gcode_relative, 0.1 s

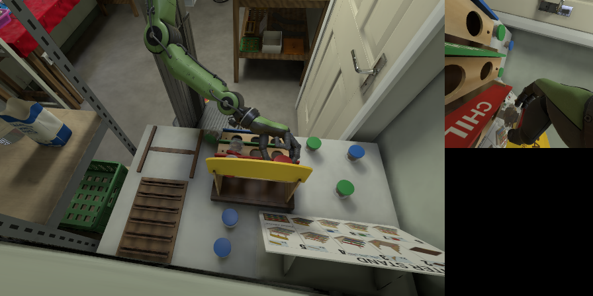R 551 -621 194, 46 -82 -35, 87 49 1, 45, tips 15 16 124, 24 76 125, 6 76 125, -11 43 56. Base. Camera 511 -930 741, -21 48 -85, 95 32 -6

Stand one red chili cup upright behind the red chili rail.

G91 G1 X-0.5 Y-0.1 Z-3.5 A0.0 B0.0 C0.0 S30.7
